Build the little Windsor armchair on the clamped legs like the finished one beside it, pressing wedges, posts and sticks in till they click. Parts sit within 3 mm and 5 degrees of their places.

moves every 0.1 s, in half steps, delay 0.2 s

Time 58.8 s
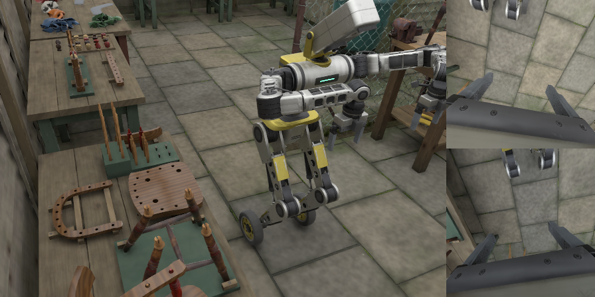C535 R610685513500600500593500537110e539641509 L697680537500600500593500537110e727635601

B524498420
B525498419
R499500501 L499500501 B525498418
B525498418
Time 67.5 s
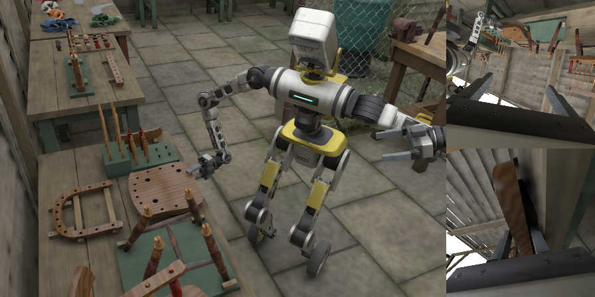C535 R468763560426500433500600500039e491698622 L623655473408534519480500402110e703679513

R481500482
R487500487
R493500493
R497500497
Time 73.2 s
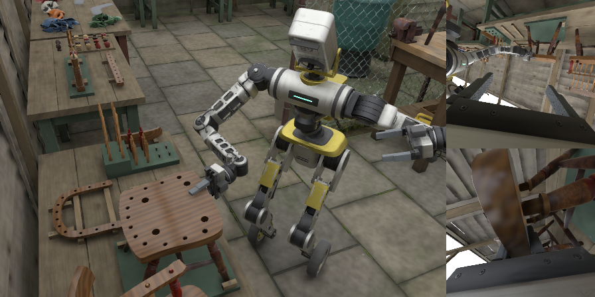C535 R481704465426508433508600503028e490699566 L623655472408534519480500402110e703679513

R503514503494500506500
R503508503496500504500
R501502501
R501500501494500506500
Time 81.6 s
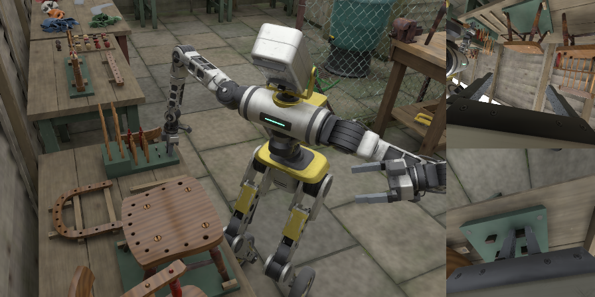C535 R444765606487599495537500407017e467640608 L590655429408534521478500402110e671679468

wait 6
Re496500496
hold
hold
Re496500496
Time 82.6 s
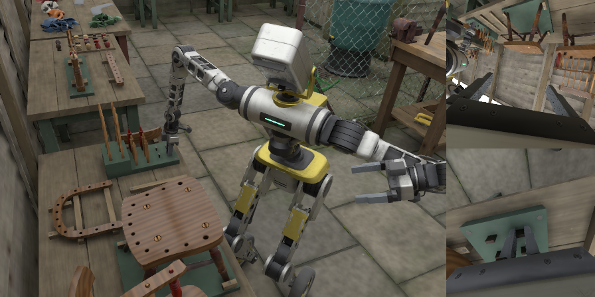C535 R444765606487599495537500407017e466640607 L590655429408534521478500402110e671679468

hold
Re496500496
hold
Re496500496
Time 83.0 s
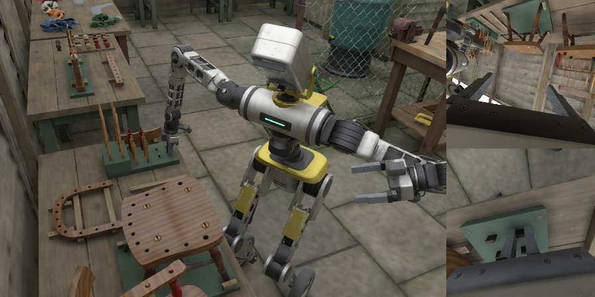C535 R444765606487599495537500407017e465640607 L591655429408534521478500402110e671679468

hold
Re496498496
R500498500e494498494
R500478500e497480492
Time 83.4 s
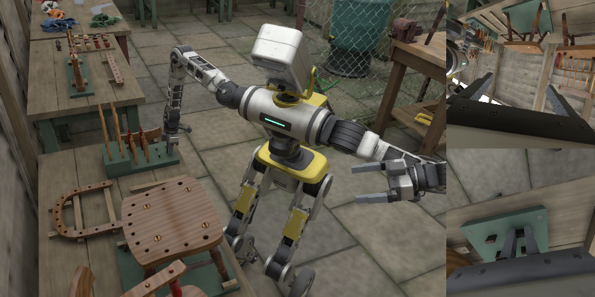C535 R444765606487599495537500407017e464640606 L591655429408534521478500402110e671679468

R499452496500500503500e504452487
R500432475496500510500
R502426446492500520500
R503428422490500524500
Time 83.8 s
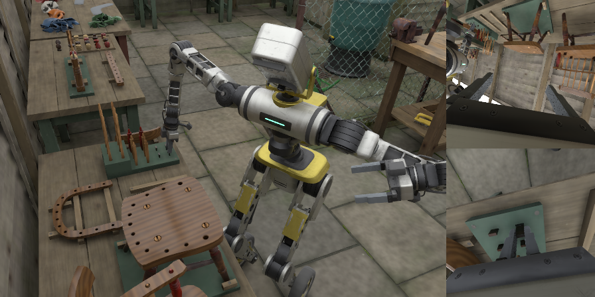C535 R444756603484599494537500407017e467631605 L590655429408534521478500402110e671679468

R501438401490500521500
R494444388495500514500
R490444387
R487444390500500497500
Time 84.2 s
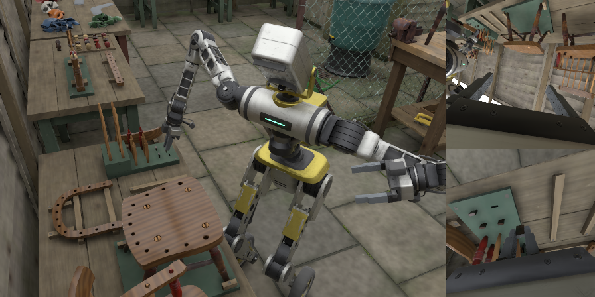C535 R443741583469594489537501407017e486628616 L591655429408534521478500402110e671679468

R486446388503500491500
R487446387503500489500
R487446387503500489500
R486444388503500489500
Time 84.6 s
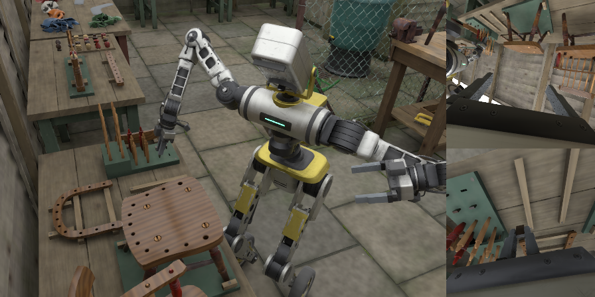C535 R440729558474596491537501407017e477626610 L590655429408534521478500402110e671679468

R486444388504500487500
R486444388505500489500
R484444387504500490500
R484444387503500489500
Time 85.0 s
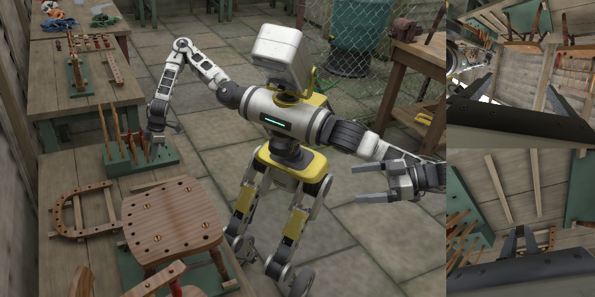C535 R436717534483598494537501407017e462639603 L591655429408534521478500402110e671679468

R484444390503500489500
R487446390504502490500e439604374
R493450387506502491500e453572356
R502456383504500493500e465528358
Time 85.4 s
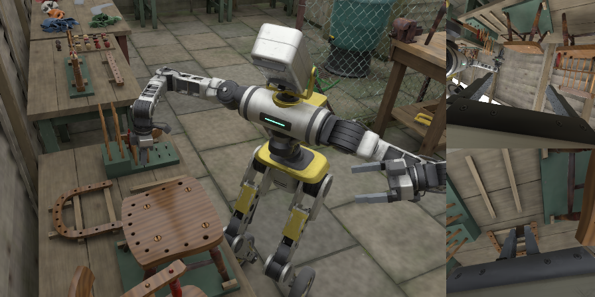C535 R433704509493600496537499407017e446663582 L590655429408534521478500402110e671679468

R515470381503500494500e478494367
R528480379501500499500e491490374
R541492381e504496378
R548500382e512488389
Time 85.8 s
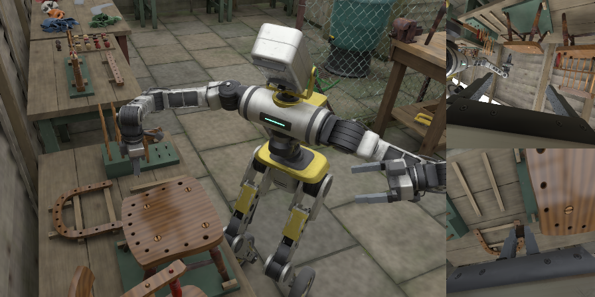C535 R435697483497600499537500407017e440666551 L590655429408534521478500402110e671679468

R549502383e518466395
R551502385e527460398
R551502385e539472396
R549502386
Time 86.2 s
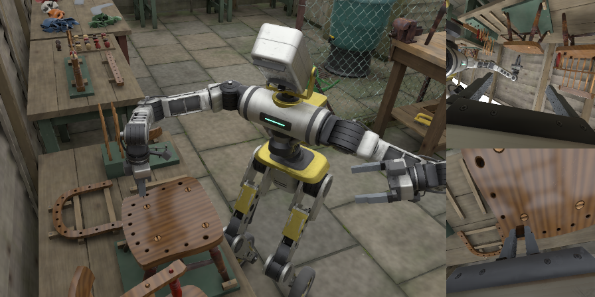C535 R445697457497600499537501407017e443660527 L590655429408534521478500402110e671679468

R546504392
R540510410
R530520434
R519526460
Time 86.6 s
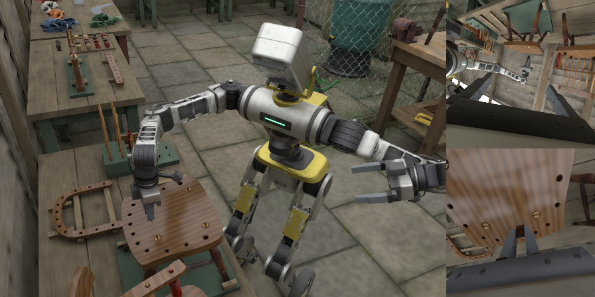C535 R455697433497600499537501407017e456657505 L591655429408534521478500402110e671678468

R510524481
R503518494
R500510500
R501504501
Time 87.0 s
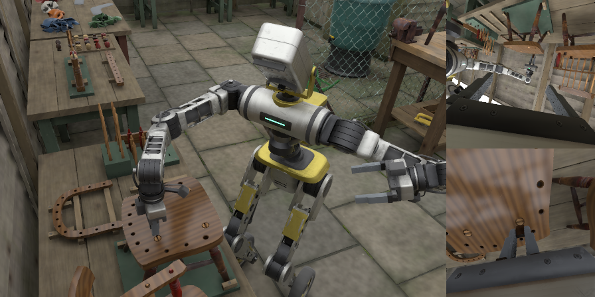C535 R457702428497600499537500407017e460658500 L591655429408534521478500402110e671678468

R500502500
hold
hold
hold
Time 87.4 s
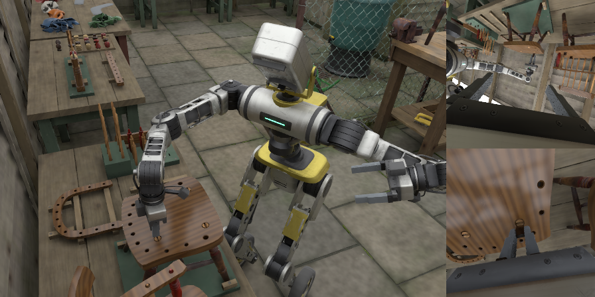C535 R457703428497600498537500407017e460659500 L590655429408534521478500402110e671678468

R503508503
R504516504501498499500
R504522504
R503524503
R501524501
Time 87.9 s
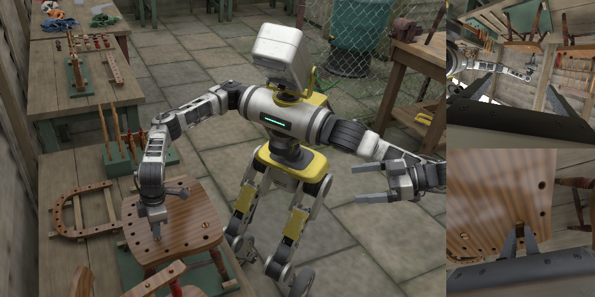C535 R458705428497600499538500407017e459661500 L590655429408534521478500402110e671678468

R503522500
R503520503
R503526503
R503530503
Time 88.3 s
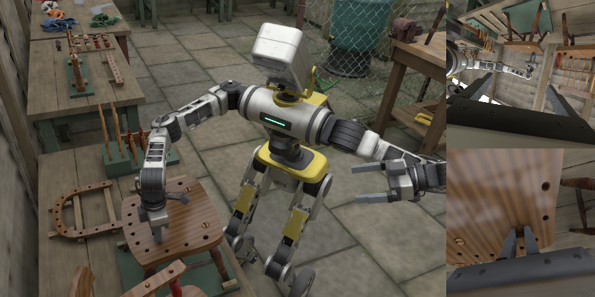C535 R458708428497600498538500407017e459662501 L591655429408534521478500402110e671678468

hold
R501514501
R501498501
R501494501
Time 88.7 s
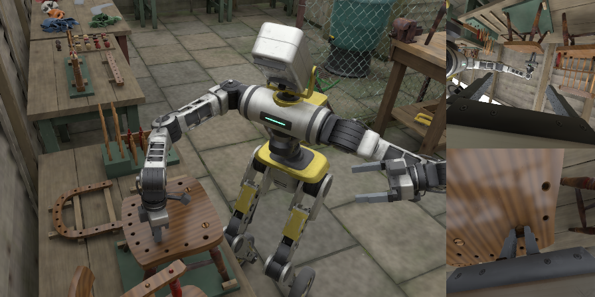C535 R458709428497600498538499407017e459663501 L591655429408534521478500402110e671678468

hold
hold
hold
R500500500500500500500
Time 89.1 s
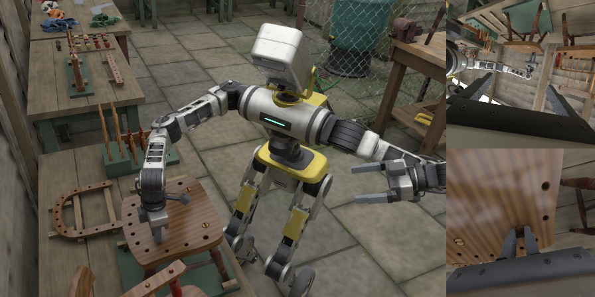C535 R458709428497600499538500407017e459663501 L590655429408534521478500402110e671678468

hold
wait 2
R500500500500500500517
hold
hold
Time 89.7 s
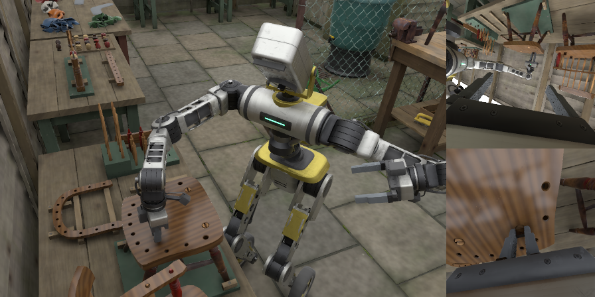C535 R458709428498600499538500407017e460663501 L590655429408534521478500402110e671678468

hold
R500498500
R496478507
R490452519
R475458554
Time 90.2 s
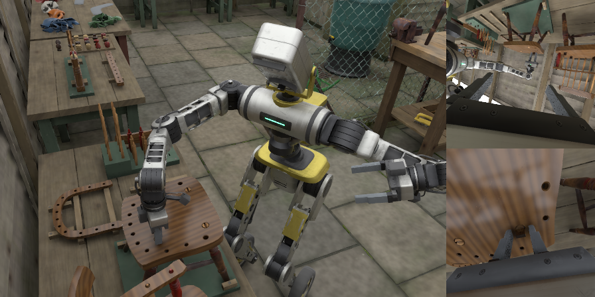C535 R458708429498600499538500407034e459662501 L590655429408534521478500402110e671678468

R462480591499500501500
R454494614
R452496621501500501500e440508617
R452498621501500501500e451502620
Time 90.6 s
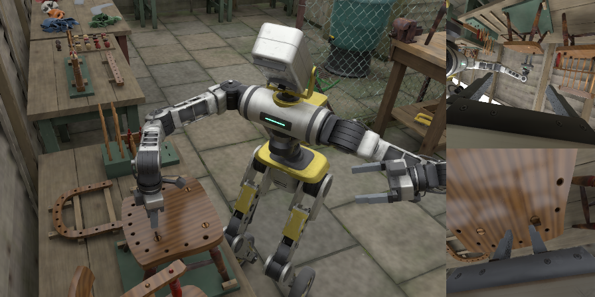C535 R452701443497600498538499407034e447663518 L590655429408534521478500402110e671678468

R454500622501500501500
R455500621
R457502622501500501500
R464512624
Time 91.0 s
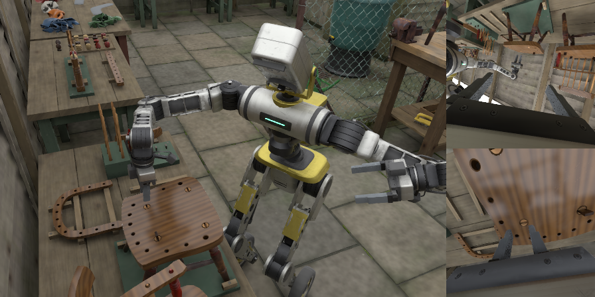C535 R443700470495600497538500407034e440663544 L590655429408534521478500402110e671678468

R474522625500500500500
R484530623499500501500
R491538622500500503500
R496544619
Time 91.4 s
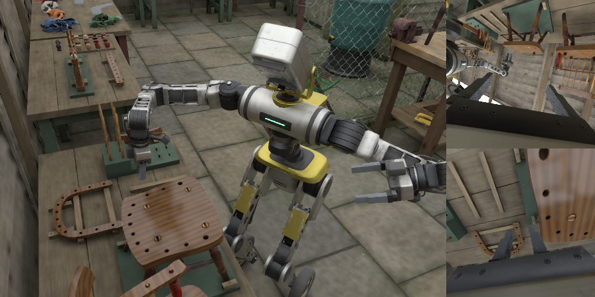C535 R436703497494600497538499407034e442661574 L590655429408534521478500402110e671678468

R499546619501500501500
R499544619
R499544619499500501500e576442591
R500546620e582448579
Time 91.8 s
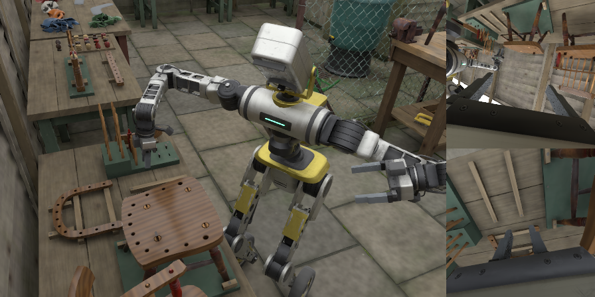C535 R436713524492600497538500407034e456651599 L590655429408534521478500402110e671678468

R499546622500500503500
R498546620
R499546619
R499546619e561470532
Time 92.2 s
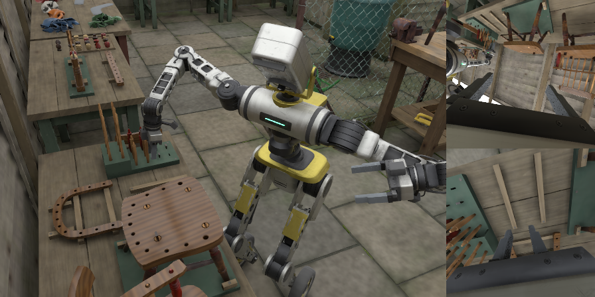C535 R437723550491600496538500407034e474639613 L591655429408534521478500402110e671678468

R499544619500500503500e556478523
R499544619e548484519
R499546619500500503500e540494516
R499546619e530506515
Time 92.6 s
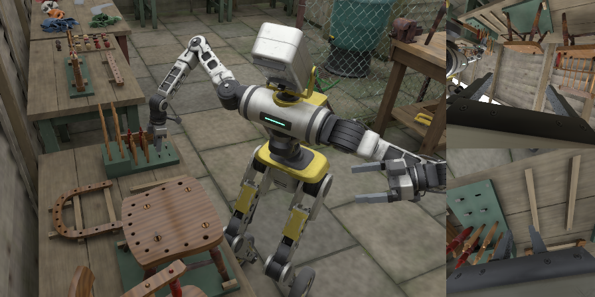C535 R438734577490599496538500407034e486634618 L591655429408534521478500402110e671679468

R499546619e524516515
R499544613500500503500e526528517
R500542606
R501542585
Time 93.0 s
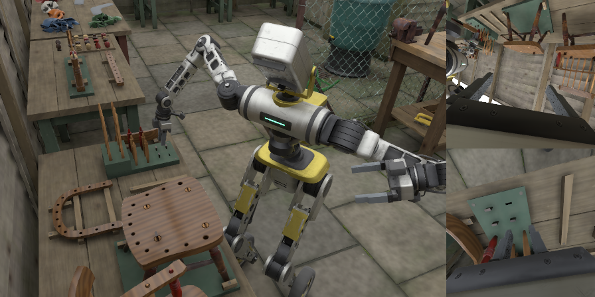C535 R438744603488599495537500407034e492638621 L591655429408534521478500402110e671678468

R499540558
R498534531
R499524513
R500514503
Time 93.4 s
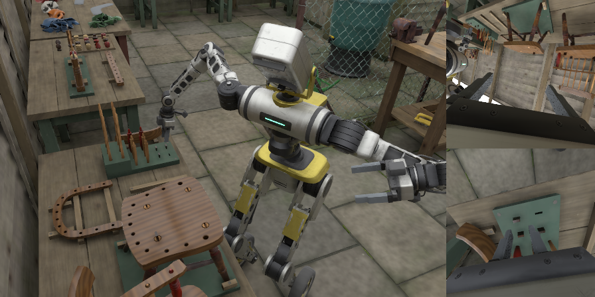C535 R439753619487599495537500407034e494646623 L591655429408534521478500402110e671678468

R500506500
R500502500
hold
hold
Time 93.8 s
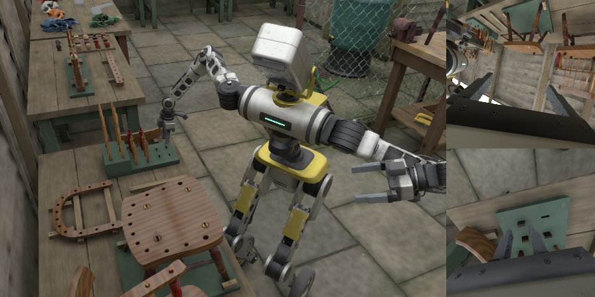C535 R439756620487599495538500407034e493648623 L590655429408534521478500402110e671678468

R500518497
R500534497499500501500
R499536499
R500530497
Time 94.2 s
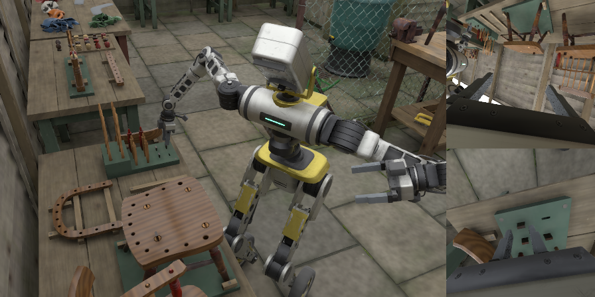C535 R439760620487599495538500407034e492650623 L590655429408534521478500402110e671678468

R500520497
R500512500
R501508501
hold
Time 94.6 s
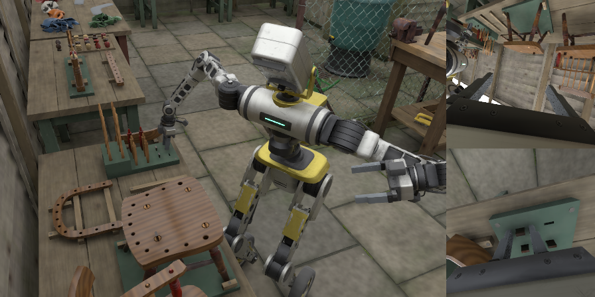C535 R439765620487599495538500407034e490654623 L591655429408534521478500402110e671678468

R499502499
R499500499500502500466
R500500500
hold
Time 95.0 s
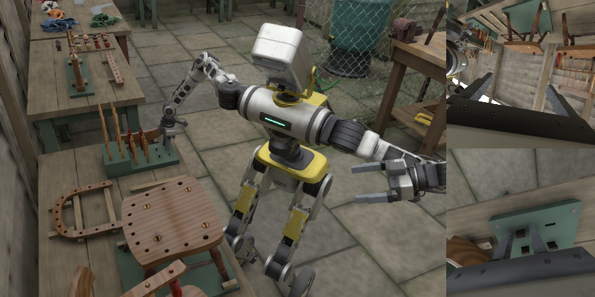C535 R438765619487599495537500407017e490654622 L591655429408534521478500402110e671678468

hold
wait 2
R499472499
R500442492500498500500
R501424462501498499500
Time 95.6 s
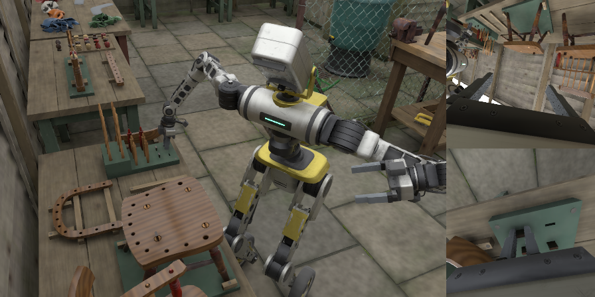C535 R438763619487599495537500407017e491652623 L590655429408534521478500402110e671678468

R497420428
R497430402500500497500e486442483
R497442388501500496500e479460482
R495448381
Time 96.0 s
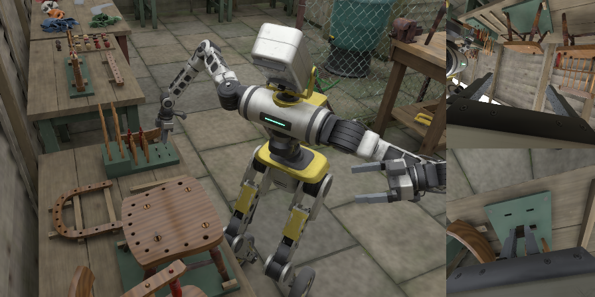C535 R438746606488599495538500407017e491638620 L590655429408534521478500402110e671678468

R494450380500500497500
R495450381
R495450381500500497500e463508484
R495448381500500497500e457522484
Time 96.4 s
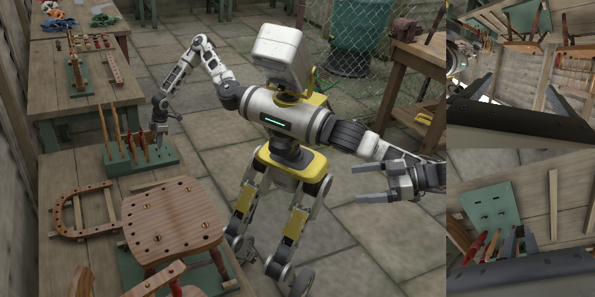C535 R436735579490599497538501407017e484633617 L590655429408534521478500402110e671678468

R495448381500502497500e447528477
R497448383500502497500e437534467
R497450383500500497500e430544457
R494448383500500497500e426550447
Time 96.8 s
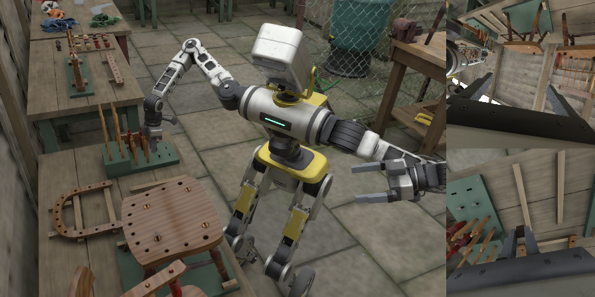C535 R434723553492600497537501407017e472639612 L591655429408534521478500402110e671678468

R494448383500500497500e423558433
R497448383500500497500
R497448383500500497500
R497450383501500496500
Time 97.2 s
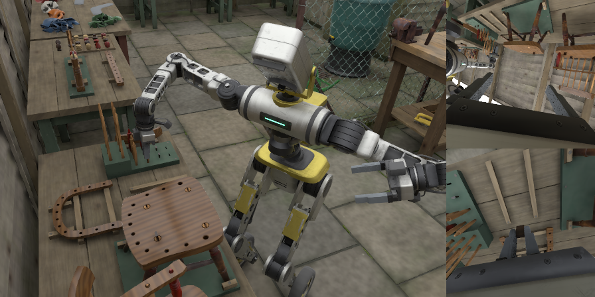C535 R433711527494600498537500407017e455651598 L590655429408534521478500402110e671678468

R498452381
R505458380501500499500
R514464377
R525476377
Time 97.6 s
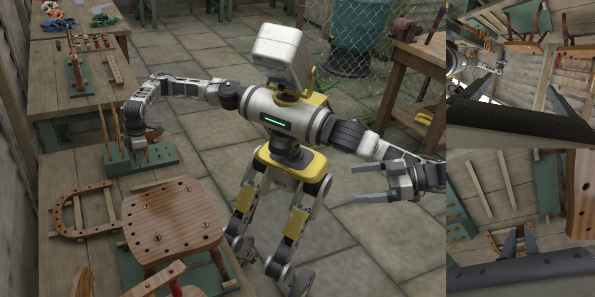C535 R432700501497600499537500407017e442661572 L590655429408534521478500402110e671678468

R538488378499498499500e495498376
R545498385e504486390
R545502393499500501500e513492398
R538514417e516502421
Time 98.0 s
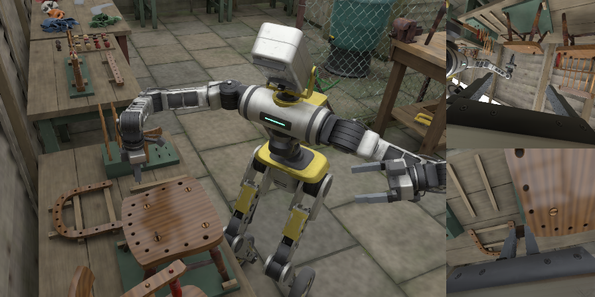C535 R438697474497600499537500407017e440662544 L590655429408534521478500402110e671678468

R527522443
R515524470
R507522490
R503514500
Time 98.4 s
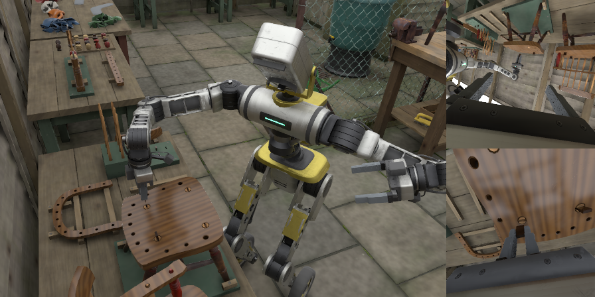C535 R444701460497600499537500407017e442663531 L591655429408534521478500402110e671678468

R501508501
hold
hold
hold
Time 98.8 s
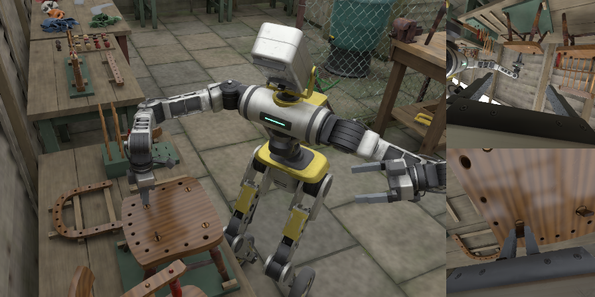C535 R445703460497600499537500407017e442664531 L591655429408534521478500402110e671678468

R499510501
R500520503501500499500
R501526504
R503528503
R504528501
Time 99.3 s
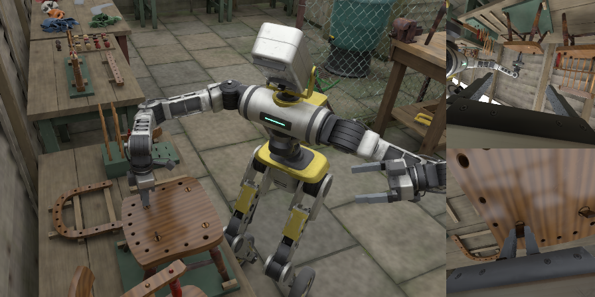C535 R445706461497600499537500407017e442665532 L590655429408534521478500402110e671678468

R503526503
R503530503
R503530503
R501514501
